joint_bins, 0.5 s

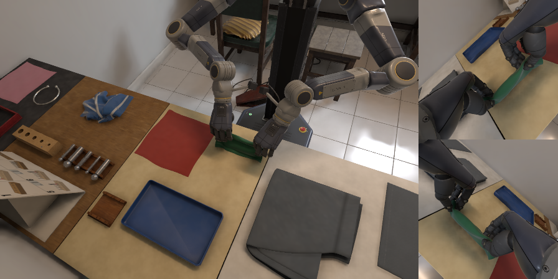R joints 33 62 -89 89 38 -58 50, 558 -48 51, 1 11 -99, 97 25 3, 0, tips 16 37 123, 21 53 125, 4 52 124, -13 57 121, -28 51 109. L joints 37 62 -90 87 43 -54 42, 563 72 46, 0 -11 -99, -95 30 -3, 0, tips 15 -38 124, 22 -51 126, 4 -51 125, -13 -47 122, -27 -49 109. Torso joints 563. Base. Camera 1055 191 800, -49 -33 -81, -44 89 -9

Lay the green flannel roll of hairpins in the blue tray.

128 133 128 130 132 126 130 0 129 136 125 128 123 126 129 125 127 128 127 128 128 127 128 128 130 130 130 130 125 128 0 128 128 127 128 129 127 128 129 128 128 128 128 128 128 128 128 128 128 128
